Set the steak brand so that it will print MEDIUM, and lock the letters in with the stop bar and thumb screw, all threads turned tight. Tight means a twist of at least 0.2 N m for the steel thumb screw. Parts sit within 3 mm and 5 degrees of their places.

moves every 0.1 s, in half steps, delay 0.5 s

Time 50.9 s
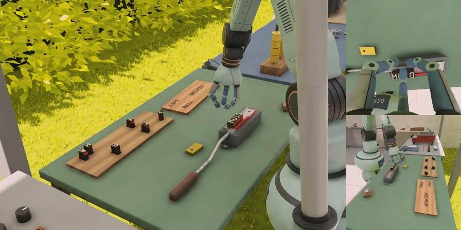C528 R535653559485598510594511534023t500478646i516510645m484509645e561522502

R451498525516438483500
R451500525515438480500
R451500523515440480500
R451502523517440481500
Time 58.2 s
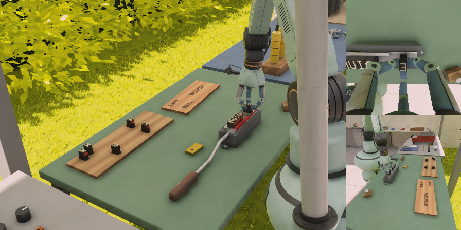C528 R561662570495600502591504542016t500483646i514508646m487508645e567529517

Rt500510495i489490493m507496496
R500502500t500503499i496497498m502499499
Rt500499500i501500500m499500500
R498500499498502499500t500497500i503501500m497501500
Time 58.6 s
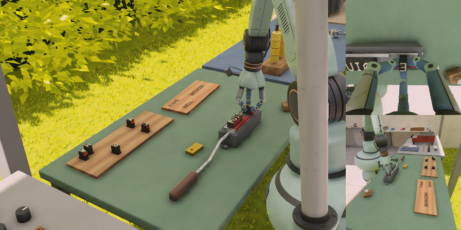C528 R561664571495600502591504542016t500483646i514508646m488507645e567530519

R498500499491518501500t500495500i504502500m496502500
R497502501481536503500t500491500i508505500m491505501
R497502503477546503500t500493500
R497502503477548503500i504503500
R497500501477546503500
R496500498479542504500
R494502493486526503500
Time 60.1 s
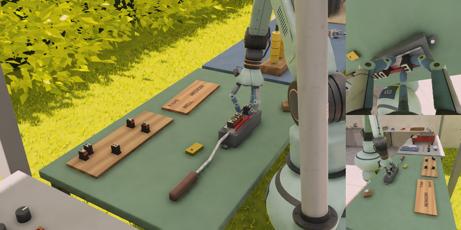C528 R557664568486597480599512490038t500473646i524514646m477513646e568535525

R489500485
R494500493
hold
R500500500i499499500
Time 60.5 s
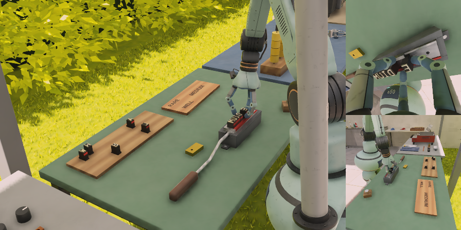C528 R553664561486597480599512490038t500473646i524514646m477513646e566533522

hold
R500496500t500503500i500499500m502499500
R498470499i495497499m504498499
R488446497502500501500t500507498i489494496m510495497
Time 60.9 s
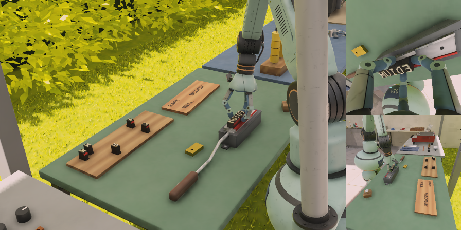C528 R550664557486597480599512490039t500473646i524514646m477513646e564532520

R453450489513498501500t500510496i483491493m514492494
R413468479525496502500t500508497i486492494m511494495
R393482475538494503500t500495502i505502502m493504503
R392490474546494508500i510505505
R390494472548492514500t500493503
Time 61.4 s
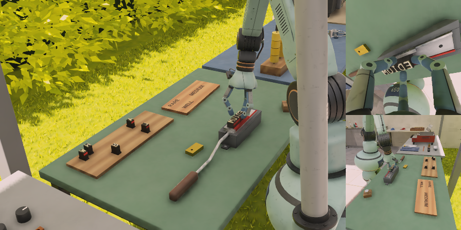C528 R550659557486597481599512490035t500476646i524514647m479512646e564530518

R390496474545492517500
R384496476532490516500
R378498475520488515500
R374498476509486510500
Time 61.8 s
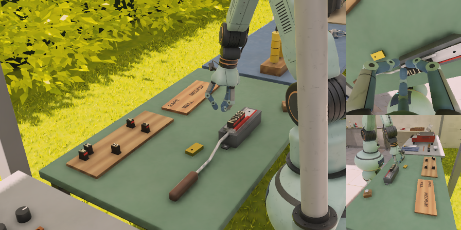C528 R531653553485599501599515496020t500480645i515509644m485509644e561523504

R374498476501484507500
R374500476500484504500
R372502475500486504500
R372506475498486504500
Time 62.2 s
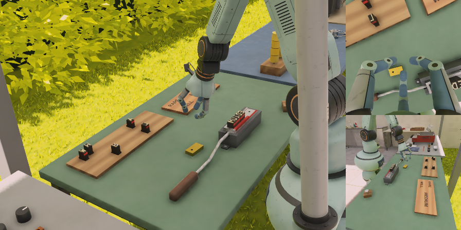C528 R507652548474593527596525508033t500475647i521512646m479512646e555521494

R374508476496486500500
R375510478489486489500
R378512480483486478500
R380516480480488470500
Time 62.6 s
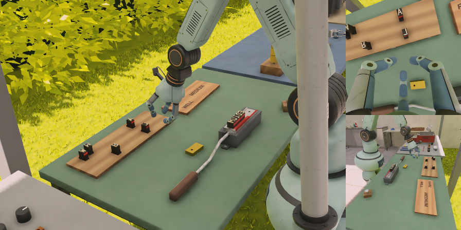C528 R480652543466591526594529519033t500475647i521512646m479512646e545525495

R390516484482490466500
R402518485484492470500
R410520486487492473500
R425526488493494480500
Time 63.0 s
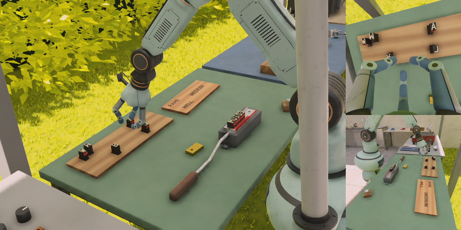C528 R453654537469594517593526527033t500475647i521512646m479512646e531534496

R445532492498496488500
R467526495500498496500
R487512499
hold
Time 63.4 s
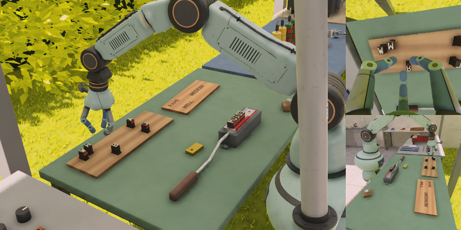C528 R431658533492600502595507532033t500475647i521512646m479512646e512556500

R499498502
hold
hold
R497514501500502500500
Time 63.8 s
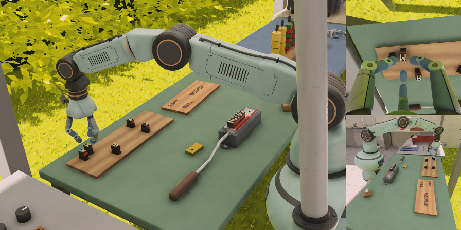C528 R421664531501600500594499535033t500475647i521512646m479512646e500580500

R497530501500506500500
R497538501
R498534499t500506500i496498500m505497500
R500526500t500510500m509495500
R500516500t500505500i496498500m504498500
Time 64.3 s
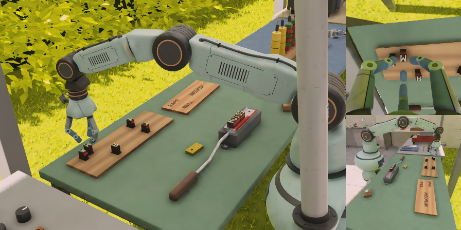C528 R421664531500600500594500534033t500475647i521512646m479512646e500580500

R500508500t500505500i496498500m504497500
Rt500500499i498499500m503498500
Rt500505498i494497497m506496497
Rt500509496i489493494m511494494
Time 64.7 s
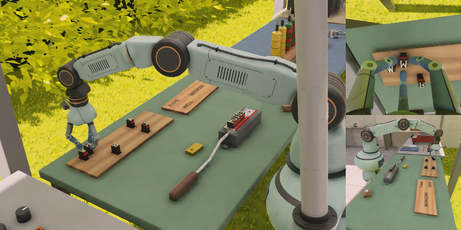C528 R421671531500600500595500532031t500477647i520512647m479512646e499585500

R500494500t500512495i487492492m513493492
R500470500
R504442502500498500500i488491493m511494494
R521428507501484503500
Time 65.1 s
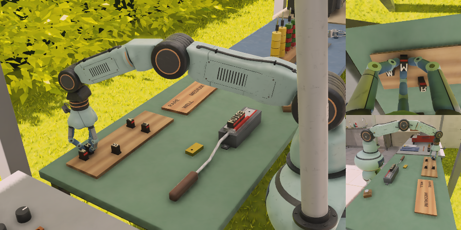C528 R421673531500600500595500532020t500483647i517510647m485509647e499586500

R541422511505468509500
R565436516509460515500t500512494i487490492m512493493
R582452521513454521500
R588466522519452521500
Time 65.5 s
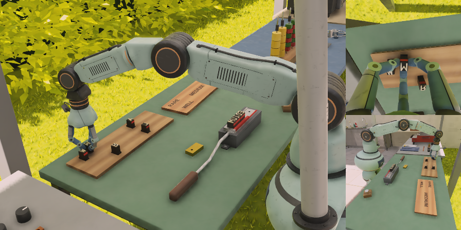C528 R421670531500600500595500532015t500485646i515510646m488507645e499584500

R589474520524450521500i487489492
R587482519527450518500
R585486520529450514500
R585488520531448509500
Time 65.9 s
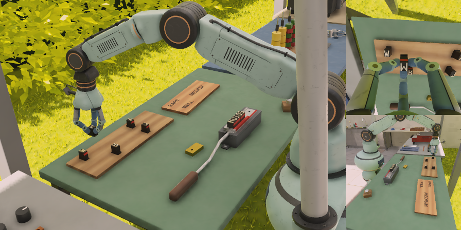C528 R429656533493600504586504550015t500485646i515510646m488507645e508562500

R585488520532448500500
R582490521529448493500
R580492522526448485500
R581494523526446480500
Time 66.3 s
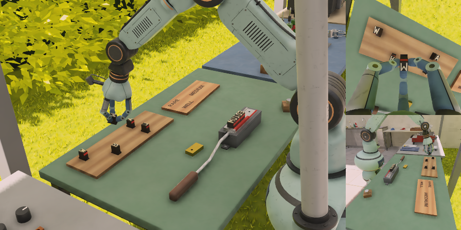C528 R447649539473595515562505579015t500485646i515509646m488507645e526539497

R581494523526446478500
R581494523524446478500
R580496522523446477500
R579498524523446475500
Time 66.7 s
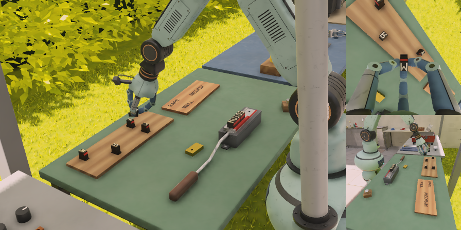C528 R465646544464590524527486595015t500485646i515509646m488507645e539529495

R579498524522446474500
R579498524522446474500
R581500523522446474500i487488492m511493494
R583502524520446474500
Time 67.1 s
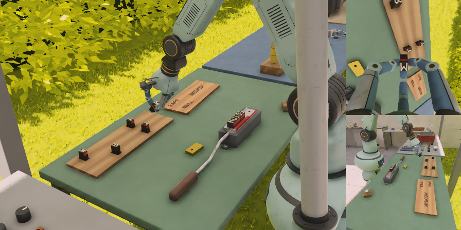C528 R482645549466590528486466593015t500485646i515509646m488507645e547524494

R581504523516448472500
R581506525509448469500
R581506525501448466500
R580506527496448464500
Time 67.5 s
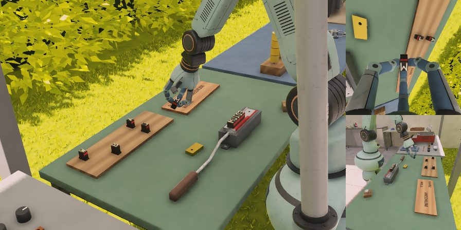C528 R499645554471591530445458573015t500485646i515509646m488507645e554521493

R580508527489448465500
R582510528483450467500
R582514528480452470500
R584516528476452475500
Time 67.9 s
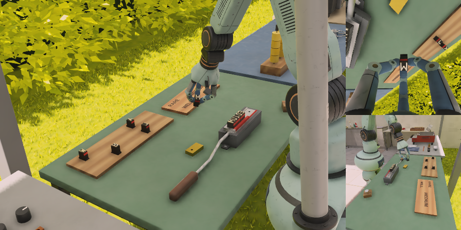C528 R517645559478592531415466540015t500485646i516509646m488507645e559519493

R584522528474452478500
R580530527478456484500
R569538522482462490500
R544544514490474494500
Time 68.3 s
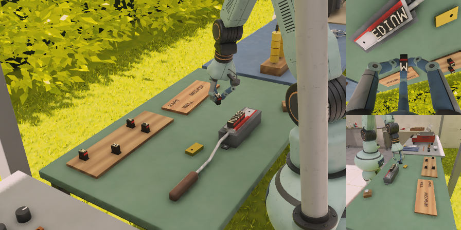C528 R534647564491598518401490505015t500485646i516509646m488507645e561521499

R521544507497486497500
R506528500500492500500m510493495
hold
hold
